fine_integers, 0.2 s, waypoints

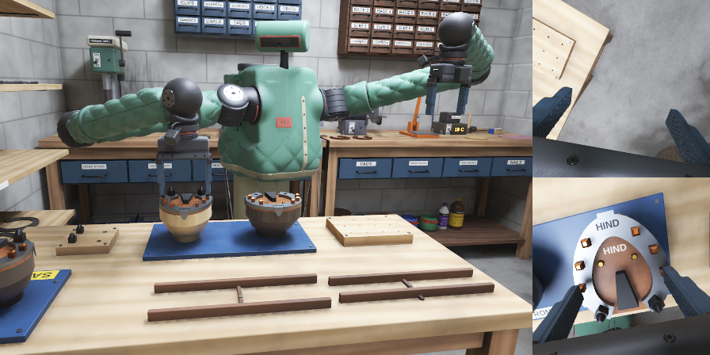R 628 -555 957, 0 0 -100, -28 -96 0, 93. L 734 147 1141, 0 0 -100, 0 100 0, 110. Base. Camera 1479 -758 1198, -87 42 -24, 43 90 2
62755,-55492,95682,-31062,4428,-23,9335,73408,14717,114112,2,-31401,-41,11000,0,0,0

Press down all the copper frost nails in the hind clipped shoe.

62705,-55438,95061,-31062,4476,-41,9335,73443,14709,114087,2,-31402,-37,11000,2,2,0
